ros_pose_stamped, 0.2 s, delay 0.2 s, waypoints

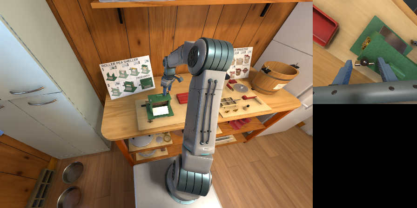R 585 -61 177, 0 1 -100, -68 73 0, 54. Base. Camera 0 134 722, 66 -13 -74, -20 -98 0
pose: {position: {x: 0.5851, y: -0.0609, z: 0.1775}, orientation: {x: -0.367, y: 0.930, z: 0.002, w: 0.004}}
gripper: {position: 0.0538}
base: {forward: 0.0000, left: 0.0000, turn_left: 0.000}

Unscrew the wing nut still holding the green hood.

pose: {position: {x: 0.5985, y: -0.0553, z: 0.1833}, orientation: {x: -0.366, y: 0.931, z: 0.002, w: 0.003}}
